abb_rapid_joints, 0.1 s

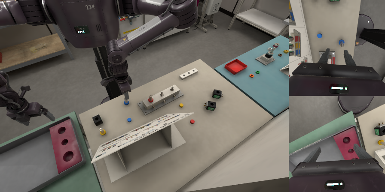R joints 113 60 -129 109 -69 5 136, 441 -312 1002, 0 0 -100, 0 100 0, 110. L joints 103 33 -119 125 -66 -3 -78, 351 112 987, 0 0 -100, -97 -23 0, 47. Torso joints 836. Base. Camera 834 143 1620, -58 9 -81, 18 98 -2
T_ROB_R: MoveAbsJ [113.0,60.2,-129.0,108.7,-68.5,4.8,135.5], vmax, fine, tool0;
T_ROB_R: g_MoveTo 110.0;
T_ROB_L: MoveAbsJ [103.3,33.0,-118.5,124.6,-66.3,-2.6,-78.4], vmax, fine, tool0;
T_ROB_L: g_MoveTo 47.0;
Set_torso [836.2];
Set_base [0.0,0.0,0.0];

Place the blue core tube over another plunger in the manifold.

T_ROB_R: MoveAbsJ [113.3,61.0,-129.2,108.1,-69.1,4.6,134.2], vmax, fine, tool0;
T_ROB_L: MoveAbsJ [99.5,33.1,-116.6,125.5,-67.9,-5.6,-54.3], vmax, fine, tool0;
Set_base [0.0,0.2,0.0];
